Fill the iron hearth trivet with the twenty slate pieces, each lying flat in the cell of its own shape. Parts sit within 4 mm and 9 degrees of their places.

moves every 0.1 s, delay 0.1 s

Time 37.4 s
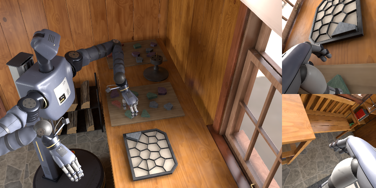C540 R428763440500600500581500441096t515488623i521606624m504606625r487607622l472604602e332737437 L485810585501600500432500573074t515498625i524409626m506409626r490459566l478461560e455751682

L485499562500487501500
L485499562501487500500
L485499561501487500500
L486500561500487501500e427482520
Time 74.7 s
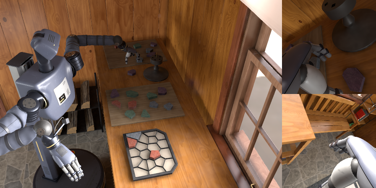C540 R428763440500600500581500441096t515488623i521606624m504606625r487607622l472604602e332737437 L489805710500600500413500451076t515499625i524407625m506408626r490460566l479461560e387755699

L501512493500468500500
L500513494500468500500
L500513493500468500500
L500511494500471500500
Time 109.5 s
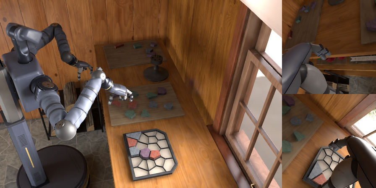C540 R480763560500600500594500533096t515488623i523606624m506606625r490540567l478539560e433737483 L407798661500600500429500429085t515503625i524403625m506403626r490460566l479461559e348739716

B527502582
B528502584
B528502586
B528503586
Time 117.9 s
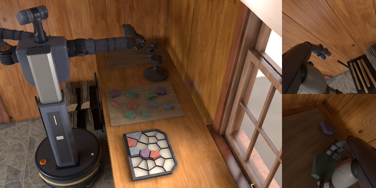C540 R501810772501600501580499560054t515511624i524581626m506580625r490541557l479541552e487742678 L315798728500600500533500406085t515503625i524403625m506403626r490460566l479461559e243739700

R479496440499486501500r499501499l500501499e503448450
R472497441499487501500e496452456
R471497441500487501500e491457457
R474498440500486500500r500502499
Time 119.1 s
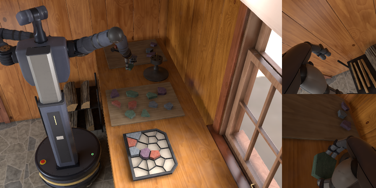C540 R484808700500600501538499593054t515511624i523581626m506580625r490543556l478542551e469702624 L315798728500600500533500406085t515503625i524403625m506403626r490460566l479461559e243739700

R505500490499497501500
R505499489
R504499489500498500500
R504499489500497500500
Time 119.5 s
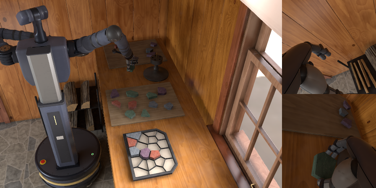C540 R487808695500600500534500594054t515511624i523581626m506580625r490543556l478542551e466699623 L315798728500600500533500406085t515503625i524403625m506403626r490460566l479461559e243739700

R505500489500497500500
R504501488499497500500
R503500488499497500500e497495501
R510499483500496500500e497487511
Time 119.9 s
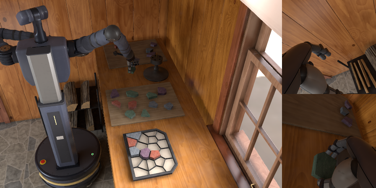C540 R488808690500600499529501596054t515511624i523581626m506580625r490543556l478542551e464697622 L315798728500600500533500406085t515503625i524403625m506403626r490460566l479461559e243739700

R524499468501492500500e499480527
R538499456501488499500e504484533
R544500453500487499500e511498527
R544500453500486500500e516510517
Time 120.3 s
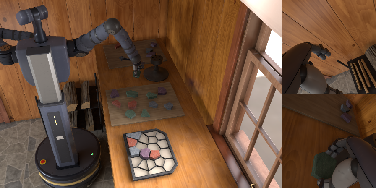C540 R503808673501600500514500599054t515511624i523581626m506580625r490543556l478542551e466692633 L315798728500600500533500406085t515503625i524403625m506403626r490460566l479461559e243739700

R538500451500486501500e516517506
R529501448500486501500
R518501442500486500500
R510501441499487499500
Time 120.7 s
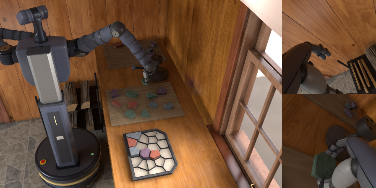C540 R516809650500600501493499600054t515511624i523581626m506580625r490543556l478542551e472701632 L315798728500600500533500406085t515503625i524403625m506403626r490460566l479461559e243739700

R506501448499489500500
R504502460500492500500
R502502474500495500500
R501501486499497500500
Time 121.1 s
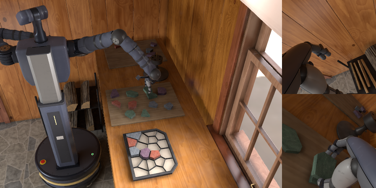C540 R518810632500600501480499598054t515511624i523581626m506580625r490543556l478542551e473708626 L315798728500600500533500406085t515503625i524403625m506403626r490460566l479461559e243739700

R500500495
hold
R500499500
hold
hold
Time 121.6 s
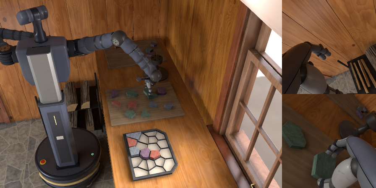C540 R518810630500600500479500598054t515511624i523581626m506580625r490543556l478542551e474708626 L315798728500600500533500406085t515503625i524403625m506403626r490460566l479461559e243739700

hold
B496500500
B489500501
B479500502
B469500503
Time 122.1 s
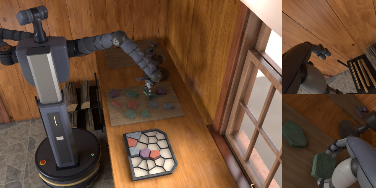C540 R519810628500600499479501598054t515511624i523581626m506580625r490543556l478542551e475708621 L315798726500600499533500406085t515503625i524403625m506403626r490460566l479461559e244739696

B460500504
R500500498501500500500 B453500506
B447500506
R500499499 B441499506
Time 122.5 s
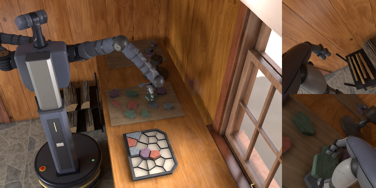C540 R522810614500600500478500598054t515511624i523581626m506580625r490543556l478542551e477708608 L318798710500600500534500406085t515503625i524403625m506403626r490460566l479461559e246739681

B436499506
B433499505
B432500504
B432500505
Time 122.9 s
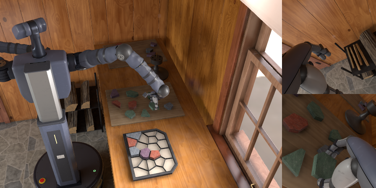C540 R528810587500600500476500597054t515511624i523581626m506580625r490543556l478542551e485709577 L322798678500600500536500407085t515503625i524403625m506403626r490460566l479461559e252739645

B432499506
B434499507
B439500504
B444500503
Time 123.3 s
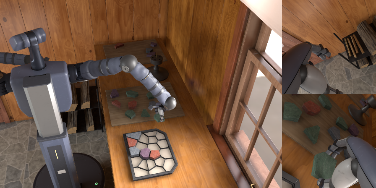C540 R535810561500600500474500597054t515511624i523581626m506580625r490543556l478542551e492709551 L327798649500600500538500407085t515503625i524403625m506403626r490460566l479461559e258739615

B450500504
B457500505
B465500503
B474500503
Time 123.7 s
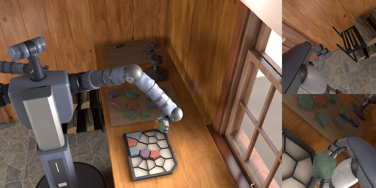C540 R540810544500600501473499596054t515511624i523581626m506580625r490543556l478542551e495709537 L331798630500600500539500408085t515503625i524403625m506403626r490460566l479461559e261739598

B484500502
B493500501
hold
Rt499514498i500493499m500492498
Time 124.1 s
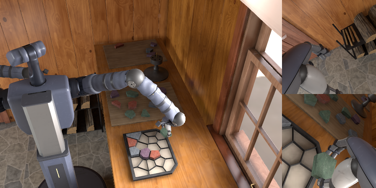C540 R542810538500600501473499596054t515511624i523581626m506580625r490543556l478542551e497709530 L332798622500600500539500408085t515503625i524403625m506403626r490460566l479461559e262739590

hold
hold
R500494499
R500486500
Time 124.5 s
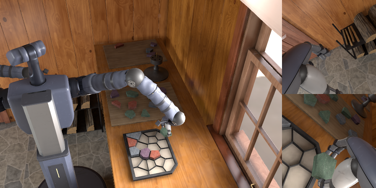C540 R541810538500600500473500596054t513511624i524580625m506580625r490543556l478542551e497708530 L332798622500600500539500408085t515503625i524403625m506403626r490460566l479461559e262739590

R499474501t502514499i500495500
R499466500
R499465499
R499469500
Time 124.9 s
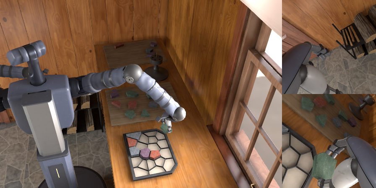C540 R541800538500600500473500596054t514511624i524580626m506580625r490543556l478542551e494702531 L332798622500600500539500408085t515503625i524403625m506403626r490460566l479461559e262739590

R500478500
R501487500
R500494500
hold
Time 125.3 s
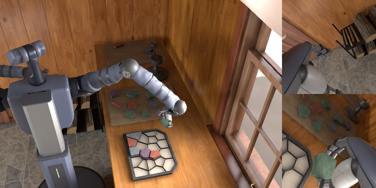C540 R541790538500600500473500596054t514511624i524580626m506580625r490543556l478542551e491697533 L332798622500600500539500408085t515503625i524403625m506403626r490460566l479461559e262739590

hold
hold
R500506500
R500515500
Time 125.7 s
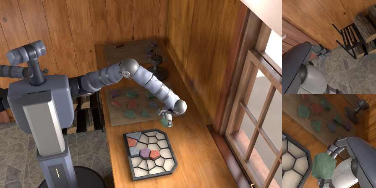C540 R541791538500600500473500596054t514511624i524580626m506580625r490543556l478542551e492697533 L332798622500600500539500408085t515503625i524403625m506403626r490460566l479461559e262739590

R500528500500501500500
R501538500
R501540501
R500535501
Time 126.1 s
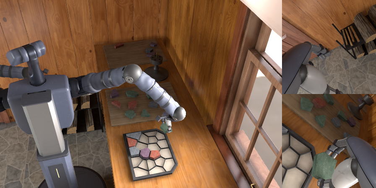C540 R542806538500600500474499596054t514511624i524580626m506580625r490543556l478542551e496706530 L332798622500600500539500408085t515503625i524403625m506403626r490460566l479461559e262739590

R499524501
R499513500
R500505500t502515499i499494499
R500501500500501500500
